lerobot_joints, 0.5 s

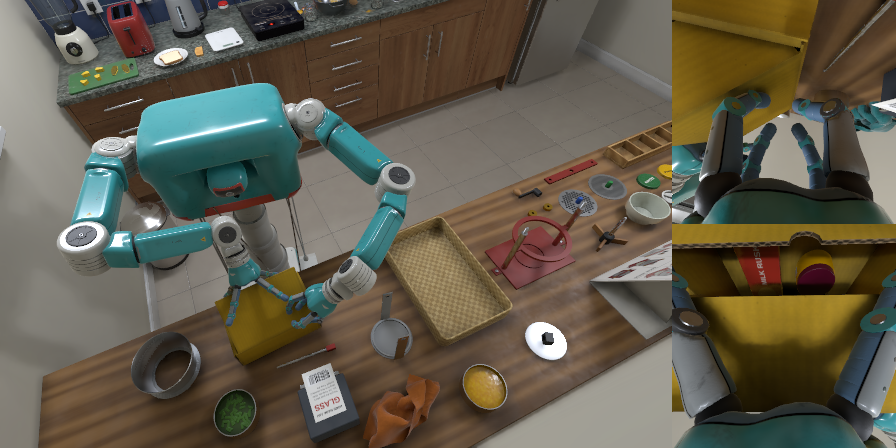R joints 92 26 -86 107 56 -78 51, 460 13 996, 55 10 -83, 45 80 39, 126, tips 0 -104 100, 105 0 99, 0 102 102, -103 0 102. L joints 64 47 -58 80 -63 62 94, 524 110 997, -4 -74 -67, 45 59 -68, 30, tips 0 21 123, 29 0 125, 0 -22 123, -22 0 123. Torso joints 486. Base. Camera 923 169 1870, -60 10 -80, 25 97 -6
{"right_j1.pos": 92.4, "right_j2.pos": 26.0, "right_j3.pos": -85.8, "right_j4.pos": 106.8, "right_j5.pos": 55.5, "right_j6.pos": -78.1, "right_j7.pos": 50.9, "right_grip.pos": 100, "right_thumb_x.pos": 0.0, "right_thumb_y.pos": -104.0, "right_thumb_z.pos": 100.2, "right_index_x.pos": 104.6, "right_index_y.pos": 0.0, "right_index_z.pos": 99.5, "right_middle_x.pos": 0.0, "right_middle_y.pos": 102.5, "right_middle_z.pos": 102.0, "right_ring_x.pos": -102.5, "right_ring_y.pos": 0.0, "right_ring_z.pos": 101.9, "left_j1.pos": 63.9, "left_j2.pos": 47.4, "left_j3.pos": -58.4, "left_j4.pos": 80.3, "left_j5.pos": -62.7, "left_j6.pos": 62.2, "left_j7.pos": 94.4, "left_grip.pos": 24, "left_thumb_x.pos": 0.0, "left_thumb_y.pos": 21.5, "left_thumb_z.pos": 123.0, "left_index_x.pos": 28.6, "left_index_y.pos": 0.0, "left_index_z.pos": 124.7, "left_middle_x.pos": 0.0, "left_middle_y.pos": -21.7, "left_middle_z.pos": 123.1, "left_ring_x.pos": -21.7, "left_ring_y.pos": 0.0, "left_ring_z.pos": 122.8, "t1.pos": 486.2, "forward.pos": 0.0, "left.pos": 0.0, "turn_left.pos": 0.0}

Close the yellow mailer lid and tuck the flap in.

{"right_j1.pos": 92.4, "right_j2.pos": 25.9, "right_j3.pos": -85.7, "right_j4.pos": 106.6, "right_j5.pos": 55.6, "right_j6.pos": -78.2, "right_j7.pos": 51.1, "right_grip.pos": 100, "right_thumb_x.pos": 0.0, "right_thumb_y.pos": -104.9, "right_thumb_z.pos": 98.7, "right_index_x.pos": 109.6, "right_index_y.pos": 0.0, "right_index_z.pos": 92.0, "right_middle_x.pos": 0.0, "right_middle_y.pos": 104.9, "right_middle_z.pos": 98.4, "right_ring_x.pos": -105.0, "right_ring_y.pos": 0.0, "right_ring_z.pos": 98.4, "left_j1.pos": 63.8, "left_j2.pos": 47.6, "left_j3.pos": -58.3, "left_j4.pos": 80.6, "left_j5.pos": -62.6, "left_j6.pos": 62.1, "left_j7.pos": 94.4, "left_grip.pos": 24, "left_thumb_x.pos": 0.0, "left_thumb_y.pos": 21.4, "left_thumb_z.pos": 123.0, "left_index_x.pos": 22.0, "left_index_y.pos": 0.0, "left_index_z.pos": 123.3, "left_middle_x.pos": 0.0, "left_middle_y.pos": -22.3, "left_middle_z.pos": 122.7, "left_ring_x.pos": -21.8, "left_ring_y.pos": 0.0, "left_ring_z.pos": 122.7, "t1.pos": 486.2, "forward.pos": -0.1, "left.pos": 0.0, "turn_left.pos": 0.0}
